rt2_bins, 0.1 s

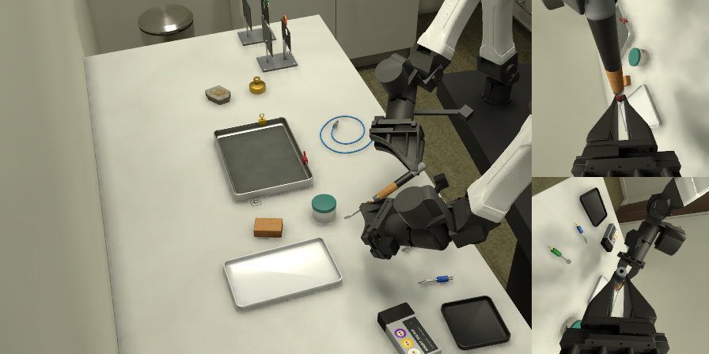R 371 43 189, 32 85 -42, 35 31 88, 14. L 477 83 137, 63 -66 -41, -45 12 -88, 10. Camera 746 1089 1112, -6 -76 -65, -99 13 -6

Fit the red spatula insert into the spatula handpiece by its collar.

0 128 128 129 128 129 127 240 128 128 128 128 127 128 254
